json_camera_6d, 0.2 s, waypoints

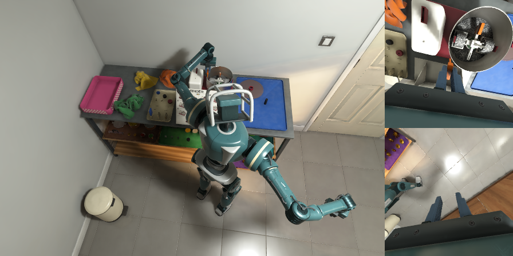R 775 481 1346, 4 52 85, 80 49 -34, 33. L 116 -426 1764, 3 53 85, 99 10 -10, 11. Base. Camera 1578, -4 -52 -85
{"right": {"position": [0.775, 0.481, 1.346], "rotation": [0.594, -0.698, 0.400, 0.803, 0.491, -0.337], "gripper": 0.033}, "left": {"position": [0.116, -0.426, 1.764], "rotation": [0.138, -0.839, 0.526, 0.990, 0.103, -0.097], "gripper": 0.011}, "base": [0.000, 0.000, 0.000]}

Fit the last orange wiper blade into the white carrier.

{"right": {"position": [0.775, 0.481, 1.346], "rotation": [0.594, -0.698, 0.399, 0.803, 0.491, -0.337], "gripper": 0.033}, "left": {"position": [0.165, -0.409, 1.785], "rotation": [0.130, -0.840, 0.527, 0.991, 0.095, -0.092], "gripper": 0.000}, "base": [0.000, 0.000, 0.000]}
